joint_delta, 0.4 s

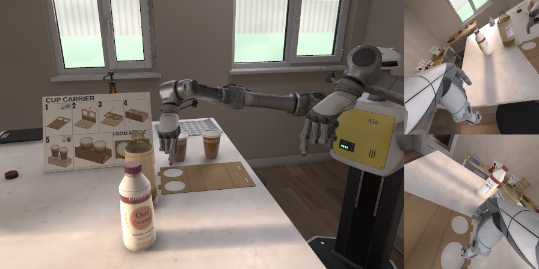R joints 84 54 -56 60 103 -74 -25, 807 -310 95, -2 0 -100, 66 75 -1, 52, tips 11 5 134, 16 98 136, 6 47 80, -11 43 71. L joints 95 59 -54 113 78 -95 69, 636 136 235, 2 -1 -100, -100 7 -2, 50, tips 11 -6 134, 17 -96 135, 7 -47 80, -11 -44 71. Torso joints 585. Base. Camera 1289 545 540, -54 -76 -35, -81 58 -1

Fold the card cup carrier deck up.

R523531429582397568800478t504517488i500484489m500500500r500500499 L481416470550434527568476t504483489i500518488m500500500r500500500 B500500500
